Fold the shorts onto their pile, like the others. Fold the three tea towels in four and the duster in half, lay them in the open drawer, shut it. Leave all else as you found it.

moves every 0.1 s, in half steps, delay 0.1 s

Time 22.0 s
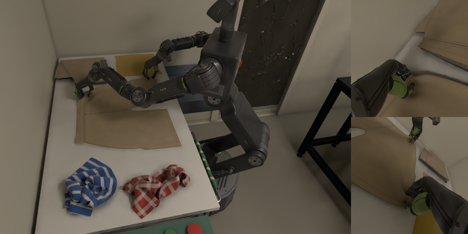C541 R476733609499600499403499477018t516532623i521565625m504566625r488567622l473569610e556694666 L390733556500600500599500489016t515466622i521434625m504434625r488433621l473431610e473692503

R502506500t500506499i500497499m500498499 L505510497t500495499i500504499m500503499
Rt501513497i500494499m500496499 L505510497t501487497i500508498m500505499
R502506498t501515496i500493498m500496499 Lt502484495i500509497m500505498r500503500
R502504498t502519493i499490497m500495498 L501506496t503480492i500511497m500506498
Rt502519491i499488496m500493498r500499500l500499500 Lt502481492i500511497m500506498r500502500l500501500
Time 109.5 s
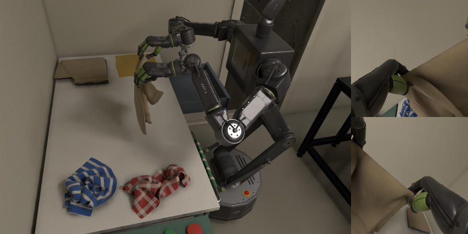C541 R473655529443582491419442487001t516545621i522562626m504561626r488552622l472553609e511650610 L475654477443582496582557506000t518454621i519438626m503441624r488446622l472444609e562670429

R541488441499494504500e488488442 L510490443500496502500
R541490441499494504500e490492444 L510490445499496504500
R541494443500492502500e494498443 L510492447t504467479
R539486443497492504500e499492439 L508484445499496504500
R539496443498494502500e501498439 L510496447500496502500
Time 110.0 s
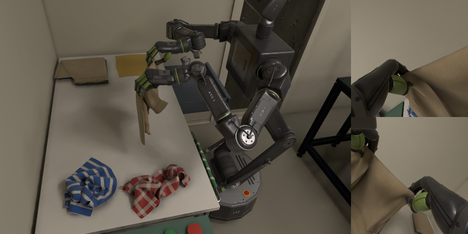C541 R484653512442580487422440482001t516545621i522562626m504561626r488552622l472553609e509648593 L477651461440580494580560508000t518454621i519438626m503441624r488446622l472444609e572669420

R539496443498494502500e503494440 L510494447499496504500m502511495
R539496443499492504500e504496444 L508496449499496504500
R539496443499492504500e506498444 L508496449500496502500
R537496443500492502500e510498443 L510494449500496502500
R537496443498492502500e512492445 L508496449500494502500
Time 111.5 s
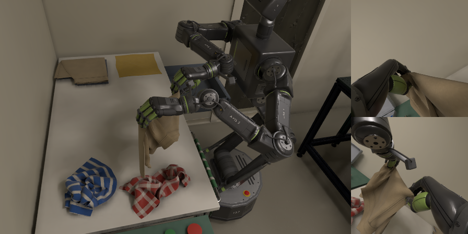C541 R511652461442577475430436469001t517545621i521564627m503558626r488551621l472553609e521630550 L483651419437577487575564516000t519454621i521438626m505440625r488446622l472444609e597663408

R508496501500498500500 Lt503466478
Ri499467485
hold
hold
hold
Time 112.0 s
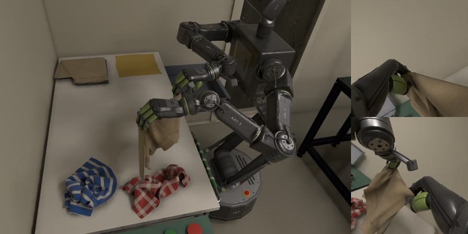C541 R512652458442577474430436468001t517546621i520564627m503558625r488551621l472553609e523630548 L483651417437577487575564517000t519454621i521438626m504440626r488446622l472444609e598662408

B502500497
B507499488
B513498477
B519497467
B525496458
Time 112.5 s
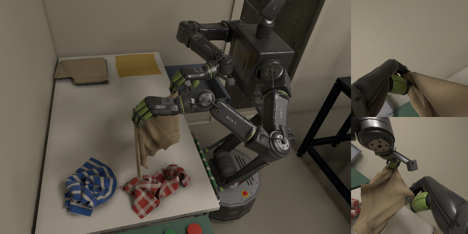C541 R508652461441577476429436470001t517546621i520564627m503558625r488551621l472553609e520630551 L477650421437577489575564514000t519454621i521438626m504440626r488446622l472444609e590663408

B530495449
Ll500501500 B534494441
B537493435
B540492429
B543492425
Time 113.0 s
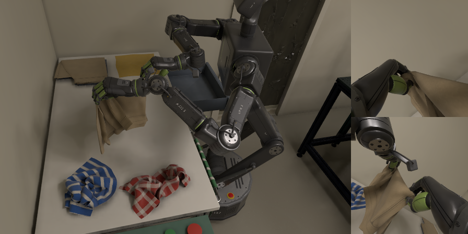C541 R476652484437577488424436485001t517546621i520564627m503558625r488551621l472553609e507630569 L438651450436577503577564499000t519454621i521438626m504440626r488446622l472445609e547663415

B544492423
B545491422
B545491422
B544491424
L502496502 B541492428
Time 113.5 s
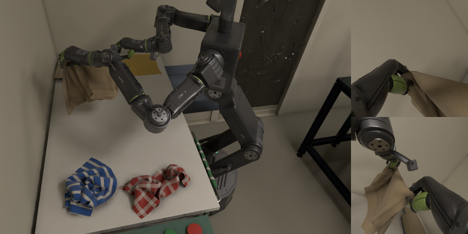C541 R441652527437577507423436508001t517545621i520564627m503558625r488551621l472553609e495630599 L394651506440577521573564476000t520454621i521438626m504440626r488446622l472445609e489662440

B538493433
B535494438
B531494446
B526495455
B521497464
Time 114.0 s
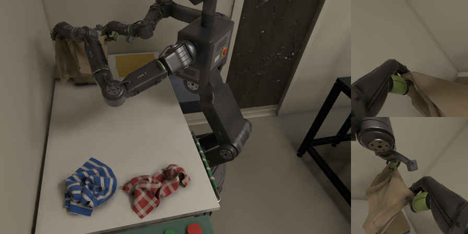C541 R422652570440577523428436527001t517545621i520564627m503558625r488551621l472553609e493630626 L372651561447577535565564459000t520454621i521438626m504440625r488446622l472445609e447662473

B515498473
B509499484
hold
hold
hold
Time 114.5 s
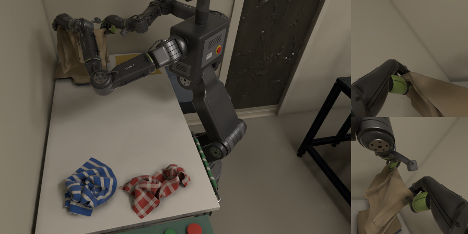C541 R418652586443577528430436533001t517545621i520564627m503558625r488551621l472553609e493630635 L368651582450577540561564453000t520454621i521438626m504440625r488446622l472445609e435662487

hold
hold
hold
hold
hold
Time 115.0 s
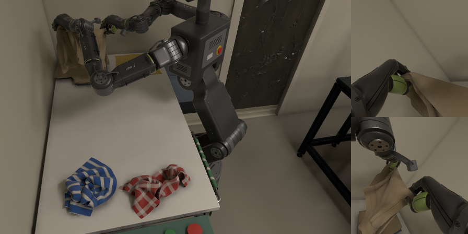C541 R418652585442577528431436533001t517545621i520564627m503558625r488551621l472553609e493630635 L368651581450577540561564453000t520454621i521438626m504440625r488446622l472445609e435663487

hold
hold
R504498501500500500500 L504496501500500500500
hold
Li499529487
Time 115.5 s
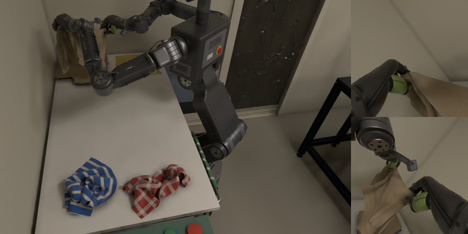C541 R418652585443577528431436533001t517545621i520564627m503558626r488551621l472553609e493630635 L368651581450577540561564453000t520454621i521438626m504441625r488446622l472445609e435662487

Lr500501500
hold
hold
R506496501
hold
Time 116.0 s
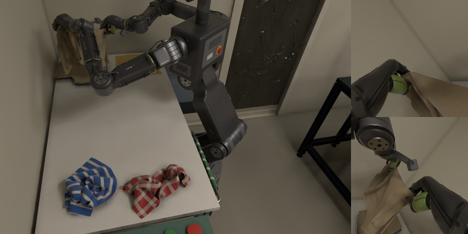C541 R418652585443577528431436533001t517545621i520564627m503558626r488551621l472553609e493630635 L368651581450577540561564453000t520454621i520438626m504441625r488447622l472445609e435662487

hold
hold
hold
hold
hold
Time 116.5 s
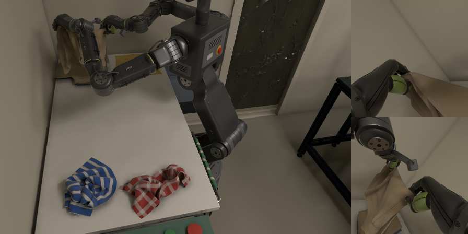C541 R418652585443577528431436533001t517545621i520564627m503558626r488551621l472553609e493630635 L368651581450577540561564453000t520454621i520438626m504441625r488447622l472445609e435662487

hold
hold
hold
hold
hold
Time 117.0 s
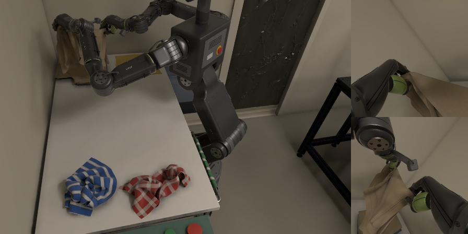C541 R418652585443577528431436533001t517545621i520564627m503558626r488551621l472553609e493630635 L368651581450577540561564453000t520454621i520438626m504441625r488447622l472445609e435662487

hold
hold
hold
hold
hold
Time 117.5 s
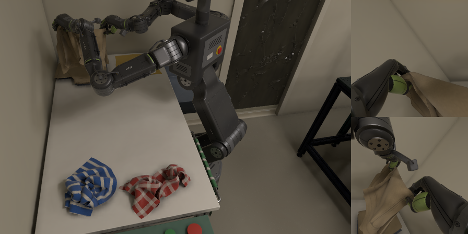C541 R418652585443577528431436533001t517545621i520564627m503558626r488551621l472553609e493630635 L368651581450577540561564453000t520454621i520438626m504441625r488447622l472445609e435662487

hold
hold
hold
hold
hold
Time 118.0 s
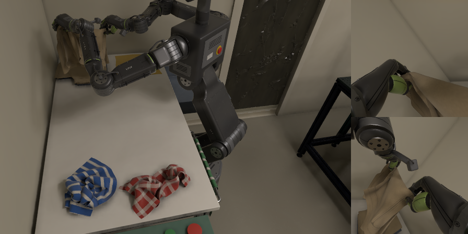C541 R418652585443577528431436533001t517545621i520564627m503558626r488551621l472553609e493630635 L368651581450577540561564453000t520454621i520438626m504441625r488447622l472445609e435662487

hold
hold
hold
hold
hold
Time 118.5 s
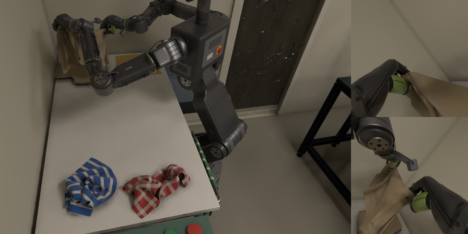C541 R418652585443577528431436533001t517545621i520564627m503558626r488551621l472553609e493630635 L368651581450577540561564453000t520454621i520438626m504441625r488447622l472445609e435662487

hold
hold
hold
hold
hold
hold
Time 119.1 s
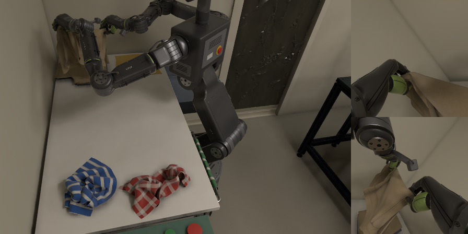C541 R418652585443577528431436533001t517545621i520564627m503558626r488551621l472553609e493630635 L368651581450577540561564453000t520454621i520438626m504441625r488447622l472445609e435662487

hold
hold
hold
hold
hold
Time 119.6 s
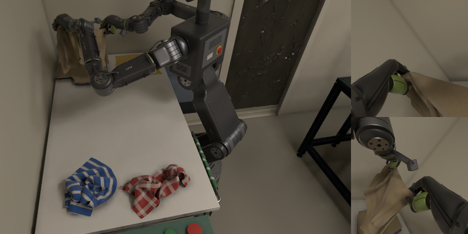C541 R418652585443577528431436533001t517545621i520564627m503558626r488551621l472553609e493630635 L368651581450577540561564453000t520454621i520438626m504441625r488447622l472445609e435662487

hold
R504506499 L501508494
R500520498500502502500 L502522484
R497534495 L503536478500500502500
R494542497500504500500 L502544476
R494544499500504500500 L503546480
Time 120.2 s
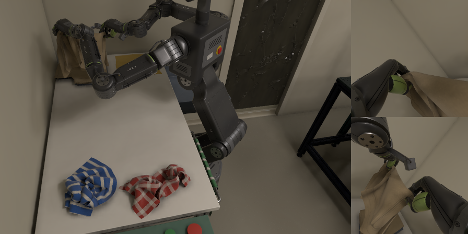C541 R417658585443577529431436534001t517545621i521563627m503559626r488551621l472553609e493633633 L368657577449576540560564453000t520454621i520438626m504442625r488447622l472445609e438662482

R496542499500504502500m502485493 L504546486500502500500i500530487
R497540504498506502500e495546491 L503542496498502500500
R499538508498506500500e497558493 L501538504498502500500e502506500
R497536518500506500500e500556500 L500536516e499518510
R496532526500506500500e505552507 L496536524498502498500i500530486e495528521
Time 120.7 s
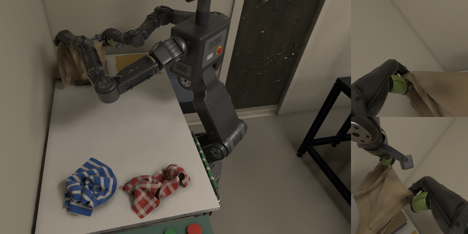C541 R415670585444577531433436538001t517545621i521563627m504559626r488551621l472553609e491644631 L368669575450577540560564451000t520454621i519438626m504442625r488447622l472445609e441664478

R493530535498506500500e506548511 L493534533e491532531
R490530543498506500500 L492532539500502500500
R489532549498506498500t505534478 L492532543500502500500
R489530549500506500500e511530520 L489528545498502498500
R489528549500506500500e513540518 L489528547498504498500
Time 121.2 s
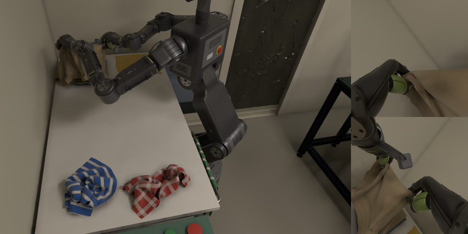C541 R411680597447578534434437542001t517545621i521563627m504559626r488551621l472553609e493654635 L365680585452578541560563450000t520454621i520438626m504442625r488447622l472445609e439672486

R489528549498506500500 L489530547
R489530545498506500500 L492532543500502500500t501465477
R490534543500506498500 L492532539498502500500
R490534539498506498500 L492532537498502500500
R492532537498506500500 L493532535498504498500m501511494r500501500
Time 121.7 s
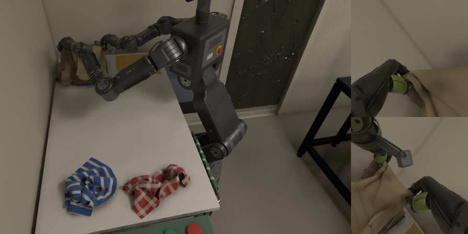C541 R408690609451579536436439546001t516545621i521563627m504559626r488551621l472553609e496662640 L361689597454579541559561447000t520454621i520438626m504442625r488447622l472445609e436679499

R492532537498506500500 L493532535498504498500
R492534537498506498500 L491532535498504500500
R492536537498506498500e510530499 L493534535498504500500
R492534537498506498500e510532498 L493532535498504498500
R493534535l500499500e506520499 L493534535
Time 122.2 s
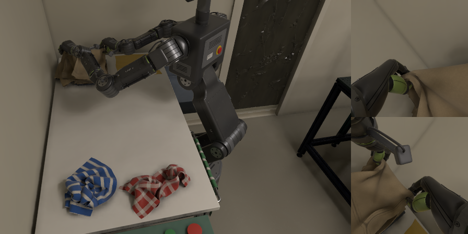C541 R405700620454581537437441551001t516545621i521563627m504559626r488551621l472553609e499668641 L358700607458581541558559444000t521454621i520438626m505442625r488448622l472445609e435682509

R492532537498504500500 L492532537498502498500
R492532537498506500500 L492532537498504498500
R492530537498506498500 L490528537
R490530539498506498500 L490530537498502500500t501465477
R490530541498506500500 L492530541498502498500
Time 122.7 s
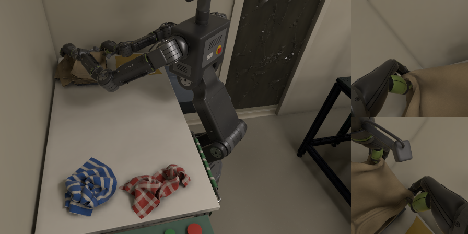C541 R402710630458582538439443555001t516545621i521562627m504559626r488551621l472552609e501672642 L355709617460582541557557441000t521454621i520438626m505442624r488448622l472445609e433682521

R492528539498504500500 L494530542498502498500
R492526541498504500500 L494528542498502500500
R492526543498504500500 L494528544498502500500
R490526539498504500500 L496528544498504498500
R493518531498504500500 L504524539498504498500e491448563
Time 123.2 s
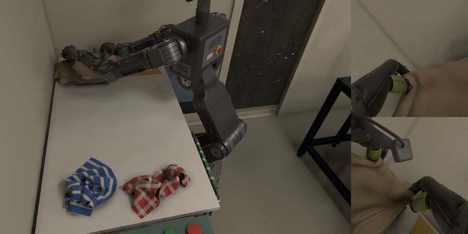C541 R399719642460583538441445558001t516545621i521562627m504559626r488551621l472552609e501675641 L352719629463584540557555439000t521454621i520438626m505442624r488448622l472445609e432679536

R497510522 L499510522e492448551
R500504514500502500500 L493498505500498502500e495464534
R503502507 L497492495e496484512
hold
hold
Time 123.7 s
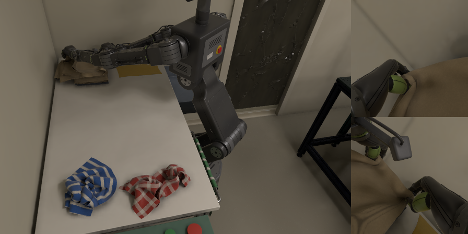C541 R398721646462584539441446560001t516545621i521563627m504559626r488551621l472552609e501675639 L350721633463584540556555438000t521454621i520438626m505442624r488448622l472445609e431668547

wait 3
Rt505534479i498469486 Lt501466478i499530487m500511495
Rt503525487i499475490m501488494r500501501l500502500 L508498501t499476487i500524491m500509497r500499500l500499500
R502498502t500504499i499489496m501496498r500507501l500506500 Lt496497498i500511496m500502499r500494500l500495500
R501498504t499491503i498497499m500500499r500509500l499508500 Lt494511502i499503498m500498500r500492500l500493500
Rt498486503i497502499m500504499r500511500l500510500 L508496501t491515502i496499498m500494500r500491499l499491500
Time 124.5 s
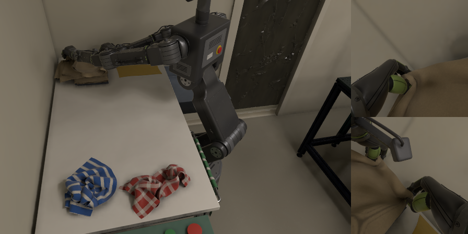C541 R398721646462584539441445560002t517543622i525561627m504560626r488553622l472554609e501675639 L350722633463584540557554438000t523456622i525439627m504442625r488446622l472444609e431669547

R502496502t499486502i498502499m500505499r500508500l501508500 L508496501t492516502i498496499m500493500r500493500l500493500
R502496502t499488500i498504498m500506499r500506500l501507500 L508496501t495515501i498493500m500493500r500493500l500493500
Rt499489500i498506499m500505500r500505500l500506500 L506494501t497513500i500494500r500494500l501495500
R502496502t499489499i499507498m500505500r500506500l500507500 Lt499514500i501494500m500495500r500493500l500493500
R502494502t500490499i500507499m500504500r500505500 L506494499l500495500
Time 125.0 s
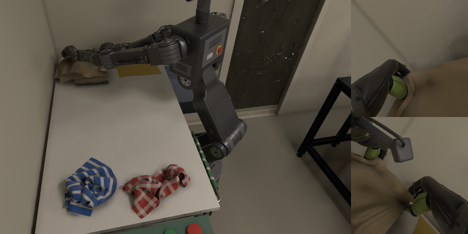C541 R397721647462584539441445560024t515526624i520565625m504566625r488565622l473567609e501675639 L350721634463584540556555438024t513473624i520434625m504434625r488434622l472432609e431668548

R502494502t500489499i501506500m500506500r500506500l500507500 L506494499t500513500i500495500m500494500r500494500l500494500
R504492503i501503501 L506494499t501511501
R504490503t501493500i501502501m500505500r500505500l500505500 L506492501t501511500i500496500m500495500r500496500l500496500
R504490503t501496501m500502500 L506492501t502509501
R502492502t501501501m500499500r500497500l500497500 L508492499t502507501
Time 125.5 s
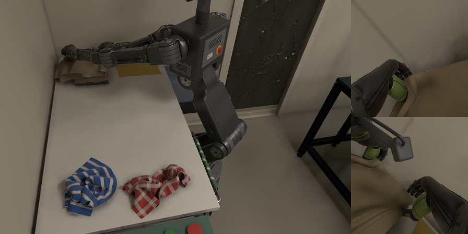C541 R397720647462584539441445560044t514514623i521574625m504573625r488573622l472576609e501675640 L350720635463584540556554438041t513483624i521428625m504427625r488427622l472425609e431667549

Rt501512500i500497500m500497500r500494500l500494500 Lt502504501
Rt501521498i500493499m500495499 Lt502502501
Rt500504500i500501500m500502500r500504500l500503500 Lt501501500
Rt500503500i500498500m500497500r500497500l500496500 Lt501500500
Rt499492502i500505501m500504501r500505500l500505500 Lt501499500
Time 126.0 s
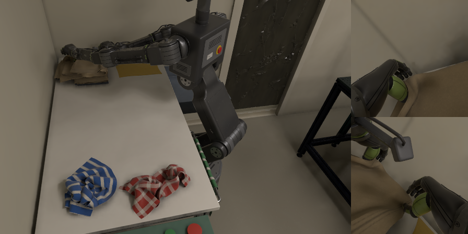C541 R397720648462584539441445560031t516525623i521571625m504572625r488571622l472573609e501674640 L350720635463584540556554438045t515486624i521426625m504425625r488425622l472423609e431667549

Rt499495501 Lt501498500
R506496501
R506496503 L506496499t501498500
Lt501498500
Lt501498500
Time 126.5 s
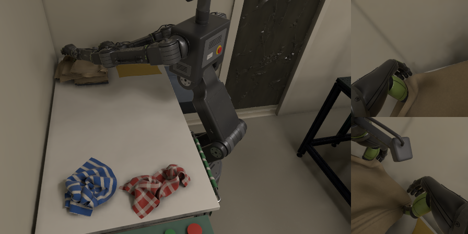C541 R397719648462584539441445560040t515519625i521574625m504574626r488575622l472577609e501674640 L350720635463584540557554438043t515484624i521426625m504425625r488425622l472423609e431667549

Lt501498500
Li500499500r500499500l500499500
R504490499r500501500l500501500 L512492502500500498500
R504482499500498498500 L510482499e502518486
R504476499498496498500e496486512 L508472497498498500500t500500501
R505468497498496498500t500498500i500502500m500502500r500502500l500502500e498480516 L509464493498498500500t499501500i500499500m500498500r500499500l500498500
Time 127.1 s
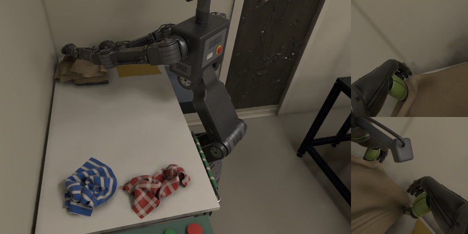C541 R397718648462584539441446560040t515519625i521574625m504574626r488575622l472577609e501674641 L351718635464584540557554438041t516481624i521425625m504425625r488425622l472423609e431669547

R507448497497494495500e500472524 L511444494498496498500
R509434495497492495500t500497500i500503500m500503500r500502500l500502500e504468531 L512432490497496495500t499503499i500497500m500497500r500497500l500498500
R509438491497490495500 L514434488497496495500t500502500r500498500
R510450489495488493500t500498500i500502500m500502500r500502500l500502500 L516446486495494495500t500503500i500497500m500498500r500497500l500498500
R512456490497488493500 L519454483495494495500
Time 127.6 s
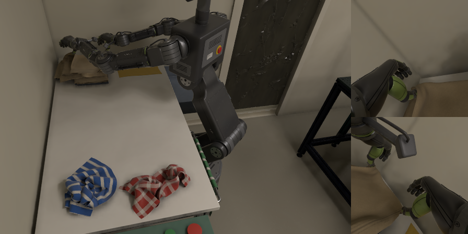C541 R398705646462586534435450557046t515516625i521577625m504577626r488577622l472579609e502667649 L352705633465586537560550438046t515483624i521423625m504422625r488422622l472421609e429669539

R514460490497488493500t500498500i500503500m500502500r500503500l500503500 L517456478497494495500t500502500i500498500m500498500r500497500l500497500
R516462490497488493500i500502500 L520458473497494495500t500502500r500498500
R518462488497488495500t501497500i500503500m500503500r500503500l500503500 L523458469495496495500t500503500i500498500m500497500r500498500l500497500
R520464487497488495500 L524460463495496495500m500498500
R524466487497488493500t500497500i500503500m500503500r500502500l500502500 L524460459495496493500t500503500i500497500m500498500r500498500l500498500
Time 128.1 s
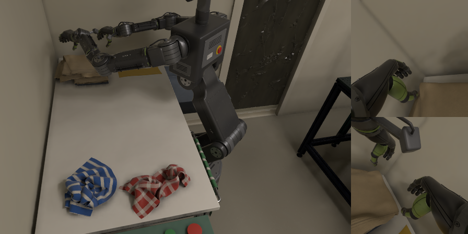C541 R401694642464589527426455550051t515514625i521580625m504580626r488581622l472583609e504662655 L356693626467589531566545440051t515486624i521420625m504420625r488419622l472417609e427666530

R526466488497486493500t500498500i500502500e511476524 L527464453495494493500r500498500
R526468486495486493500t500497500i500502500m500502500r500502500l501502500 L528464449497494495500t500502500i500497500m500498500r500497500l500498500
R529470484495488493500r500502500 L530468446497496495500e500484447
R531472484497488493500t500497500i500502500m500502500r500503500l500502500 L533470442495496493500t500502500i500498500m500497500r500497500l500498500e500476447
R533474485497488493500 L534472436495494493500
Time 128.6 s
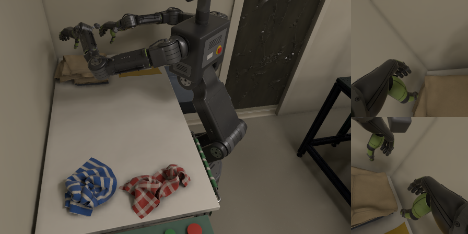C541 R408686638467592519418462542057t515510625i521583625m504583626r488583622l473586609e508656662 L363684612470592526571539442057t515489624i521417625m504417625r488416622l472414609e426663516

R537478485497488493500t500498500i500503500m500503500r500503500l500502500 L536474433495494493500t500503500i500498500m500497500r500498500l501499500
R539480483497488493500 L537476427495496493500l500498500
R539480482497488493500t500498500i500503500m500503500r500502500l500502500 L540480423495496495500t500503500i500497500m500497500r500498500l500497500
R541484482497488493500t500498500 L540484419495494495500l500498500
R543488480497486493500t500497500i500502500m500503500r500502500l500502499 L541486415495494493500t500503500i500497500m500498500r500497500l500498500
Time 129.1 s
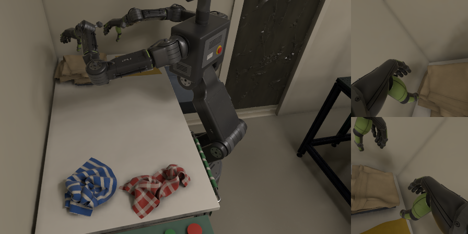C541 R417680633471595513411468533063t515508625i521586625m504586626r487587622l472589609e512654667 L373678593474594520576533444063t515492624i521414625m504414625r488414622l472411609e429658498

R543488480497486493500m500502500e516490516 L543488411495496493500
R543490480497488493500t500498500i500502500r500502500l500503499e514490514 L543490413495496493500m500498500r500498500
R537494483497492495500e512494512 L537492429497496495500
R526498490496494497500 L525496451499498496500
R513500496 L513500478
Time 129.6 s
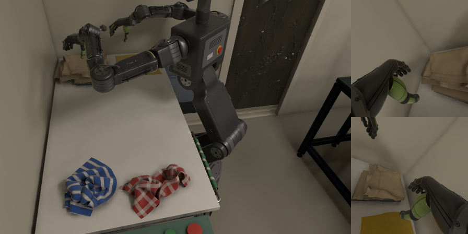C541 R428678627474596507407473524069t515505625i521589625m504589626r487589622l473590609e517652672 L383675569477596515580528447069t515495624i521411625m504411625r487411622l473411609e439651477

hold
L502498502498500500500
R504498501
hold
hold
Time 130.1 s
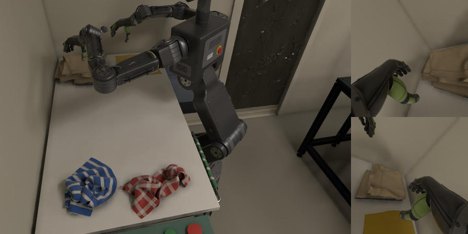C541 R429678627475597506406474523069t515505625i521589625m504589626r487589622l472591609e518652673 L385676567478597515580526447069t515495624i521411625m504410625r487410622l473411609e440650475

hold
hold
L504498501
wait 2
L495504518498502498500m500501500
L484514538496504497500t500499500i500502500r500502500l500499500
L471526556497508495500t501494500i499504500l500499500
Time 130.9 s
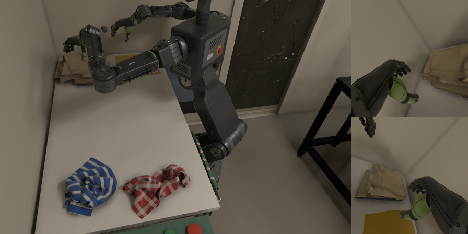C541 R429678627475597506406474523069t515505625i521589625m504589626r487589622l472591609e518652673 L384676568479597514580525446069t515495624i521411625m504411625r487410622l473411609e439650477

L466534568495510493500t500497500i500503500m500503500r500503500l500501500
L467540572493510493500t501492500i500505500e465524574
L470544568493510493500t500499500i500502500m500504500r500503500l500503500e469518576
L470546564495510493500t500495500i500504500m500501500l499500499
L473550561495510493500t499500500i500501500m500503500r500503500l499499499
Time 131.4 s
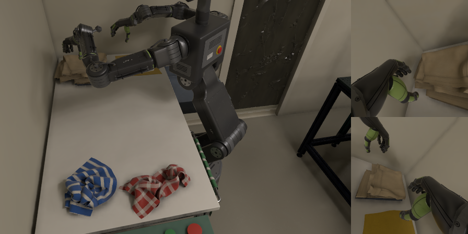C541 R429678627475597506406474523069t515505625i521589625m504589626r487589622l472591609e518652673 L375687585487599510577516438058t515489624i521417625m504414625r488414622l473415610e430657495

L473552557493510495500t500496500i500503500m500501500l499499499
L476554553493510495500t500499500i500501500m500504500r500503500l499497498
L478558551495508493500t500495500i500503500m500501500l499499498
L481562548495508493500t500499500i500501500m500504500r500503500l499496498
L483566544495506495500t500495499i500503500m500501500l499501498
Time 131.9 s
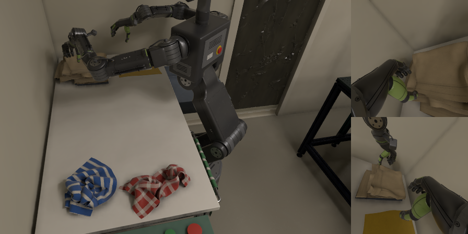C541 R429678627475597506406474523069t515505625i521589625m504589626r487589622l472591609e518652672 L368702601496600505571507430053t515486624i521419625m504417625r488418622l473417611e426663515

L486566538494504497500t500501500i500501500m500503500r500502500l500500499
L490556529494502497500l500502500
L493540519
L499520508
hold
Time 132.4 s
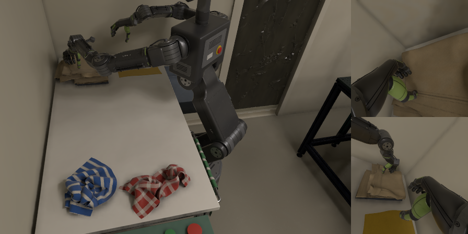C541 R429678627475597506406474523069t515505625i521589625m504589626r487589622l472591609e518652672 L364719610500600500569500427049t515485624i521421625m504420625r488420622l473418609e427667532

L504498499500500500500
hold
hold
hold
hold
L502498500
